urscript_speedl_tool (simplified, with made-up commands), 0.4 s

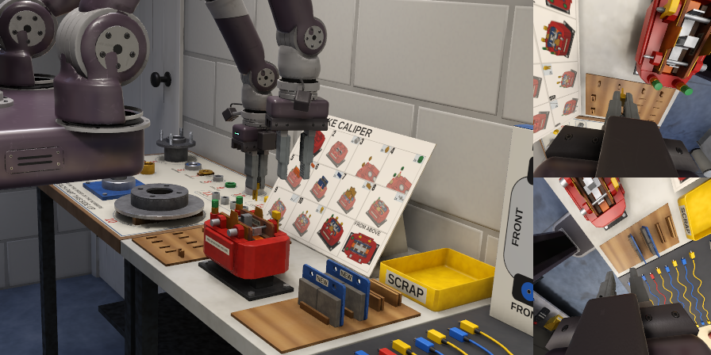R 57 301 1220, -1 100 0, 98 1 22, 28. L -7 403 1516, 0 100 -1, -84 -1 -54, 9. Base. Camera 557, 1 25 97, 100 -4 0

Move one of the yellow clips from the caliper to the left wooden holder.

right: speedl(in_tool([0.001, 0.000, 0.000, 0.00, 0.00, 0.00]), a=5)
right: rq_move(180)
left: speedl(in_tool([-0.190, -0.098, 0.092, 0.00, 0.00, 0.00]), a=5)
left: rq_move(255)
set_base([0.000, 0.000, 0.000])
